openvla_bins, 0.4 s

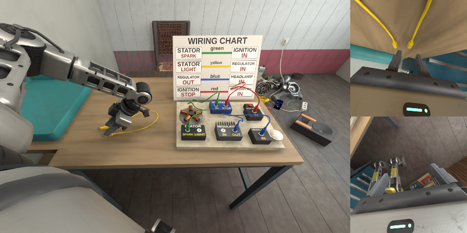R 422 131 80, 0 70 72, 88 35 -34, 110. L -260 46 553, -71 59 37, 22 70 -68, 38. Base. Head 29 46. Camera 473, 0 -70 -72

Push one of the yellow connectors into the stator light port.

128 128 128 128 128 128 255 128 143 143 128 127 127 58 128 128 128 128 128
